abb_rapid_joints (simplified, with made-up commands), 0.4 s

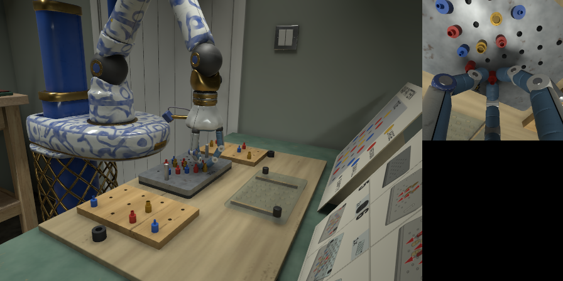R joints -4 26 -14 122 11 33 -107, 439 -54 51, -1 0 -100, 1 100 0, 13, tips 0 -14 146, 13 7 146, -12 7 147. Torso joints 508. Base. Camera 764 -625 301, -45 85 -28, 88 48 3
MoveAbsJ [-3.6,26.4,-13.5,121.7,10.7,33.3,-106.8], v10, fine, tool0;
g_MoveTo 12.6;
Set_thumb [0.0,-14.4,146.2];
Set_index [12.8,6.8,146.2];
Set_middle [-12.1,6.9,146.6];
Set_torso [507.9];
Set_base [0.0,0.0,0.0];

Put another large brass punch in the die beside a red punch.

MoveAbsJ [-4.1,24.8,-14.0,121.4,9.9,35.2,-106.1], v20, fine, tool0;
g_MoveTo 16.3;
Set_thumb [0.0,-15.9,146.5];
Set_index [14.7,8.1,146.2];
Set_middle [-13.7,7.7,146.7];
Set_base [0.1,-0.2,0.0];
